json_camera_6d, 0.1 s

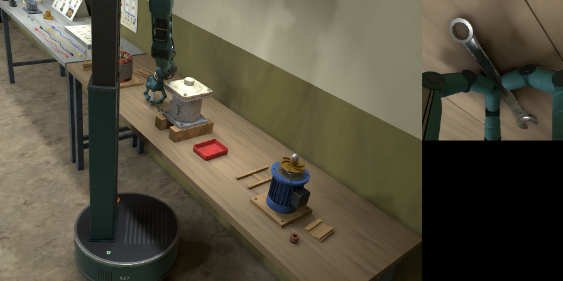R -306 -190 2187, -18 86 48, 82 40 -40, 9, tips 0 -8 136, 18 10 136, -8 4 137. Base. Camera 986, 13 -85 -51
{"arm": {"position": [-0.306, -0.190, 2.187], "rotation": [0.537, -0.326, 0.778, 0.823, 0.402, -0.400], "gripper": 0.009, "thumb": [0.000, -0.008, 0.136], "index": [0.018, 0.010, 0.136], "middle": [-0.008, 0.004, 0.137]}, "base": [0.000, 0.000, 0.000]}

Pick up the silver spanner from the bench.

{"arm": {"position": [-0.306, -0.190, 2.187], "rotation": [0.536, -0.324, 0.779, 0.824, 0.401, -0.400], "gripper": 0.000, "thumb": [0.000, -0.006, 0.134], "index": [0.013, 0.007, 0.134], "middle": [-0.003, 0.002, 0.133]}, "base": [0.000, 0.000, 0.000]}
